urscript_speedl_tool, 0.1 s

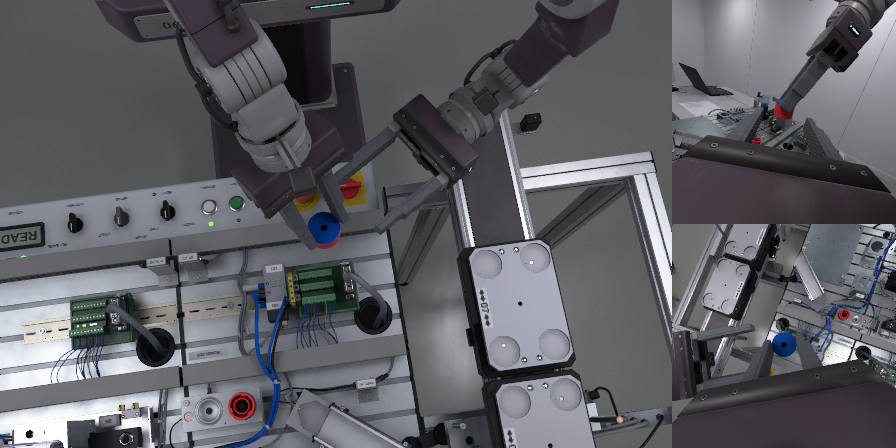R -18 803 221, 27 91 -32, -76 0 -65, 39. L 31 824 259, -77 1 -64, -64 1 77, 70. Camera 1114, 0 96 27, 100 0 0

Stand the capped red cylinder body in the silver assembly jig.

speedl(in_tool([-0.011, 0.225, 0.068, -0.11, -0.01, 0.28]), a=5) # right
rq_move(255) # right
speedl(in_tool([0.019, -0.005, -0.154, 0.00, 0.00, 0.00]), a=5) # left
rq_move(93) # left
